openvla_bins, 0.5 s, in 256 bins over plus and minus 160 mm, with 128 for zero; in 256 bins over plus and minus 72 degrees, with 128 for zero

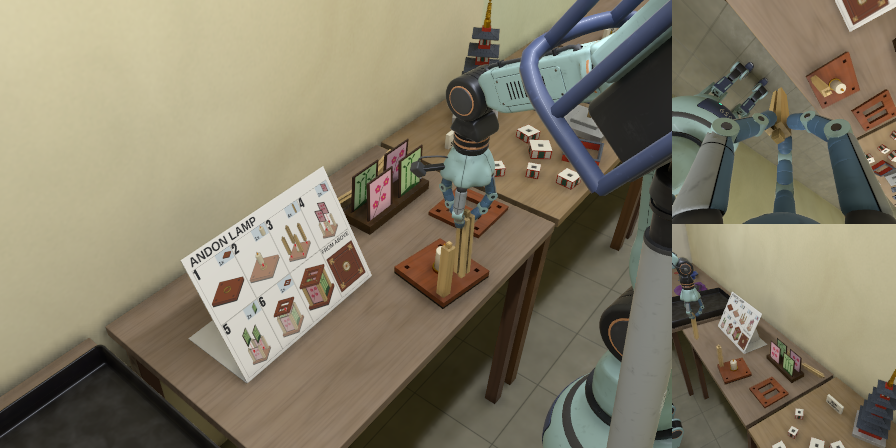R 233 -17 1208, 3 76 64, 37 -61 70, 18, tips 0 -18 147, 11 6 144, -17 11 146. Base. Camera 1104, -2 -77 -63

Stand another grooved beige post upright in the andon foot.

180 80 187 132 177 169 6 128 128 128 128 128 128 128 128 128 128 128 128
